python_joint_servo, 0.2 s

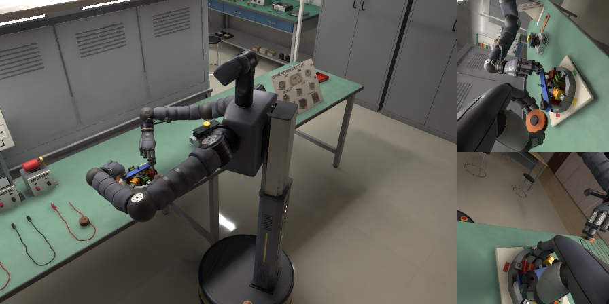R joints 57 13 -57 71 91 -87 -71, 509 19 888, -4 6 -100, -47 88 7, 37, tips 15 19 125, 24 71 125, 6 72 125, -10 40 66, -21 39 60. L joints 62 68 -73 94 134 -50 -111, 542 263 942, 49 -28 -83, 21 96 -20, 33, tips 15 -22 124, 24 -70 125, 6 -71 125, -10 -43 56, -22 -41 51. Torso joints 703. Base. Camera -389 1216 1997, 31 -75 -59, -92 -39 1
right.servo_j([0.999, 0.232, -0.994, 1.243, 1.582, -1.510, -1.240])
right.gripper.move(0.037)
right.move_thumb(0.015, 0.019, 0.125)
right.move_index(0.024, 0.071, 0.125)
right.move_middle(0.006, 0.072, 0.125)
right.move_ring(-0.010, 0.040, 0.066)
right.move_little(-0.021, 0.039, 0.060)
left.servo_j([1.077, 1.194, -1.278, 1.632, 2.337, -0.869, -1.943])
left.gripper.move(0.033)
left.move_thumb(0.015, -0.022, 0.124)
left.move_index(0.024, -0.070, 0.125)
left.move_middle(0.006, -0.071, 0.125)
left.move_ring(-0.010, -0.043, 0.056)
left.move_little(-0.022, -0.041, 0.051)
torso.move(0.703)
base.move(0.000, 0.000, 0.000)

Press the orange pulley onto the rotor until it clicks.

right.servo_j([0.940, 0.237, -0.936, 1.250, 1.665, -1.496, -1.278])
right.gripper.move(0.026)
right.move_thumb(0.015, 0.022, 0.124)
left.servo_j([1.075, 1.196, -1.276, 1.630, 2.341, -0.871, -1.949])
left.gripper.move(0.018)
left.move_thumb(0.017, -0.043, 0.119)
left.move_index(0.023, -0.061, 0.123)
left.move_middle(0.006, -0.061, 0.121)
left.move_little(-0.021, -0.041, 0.051)
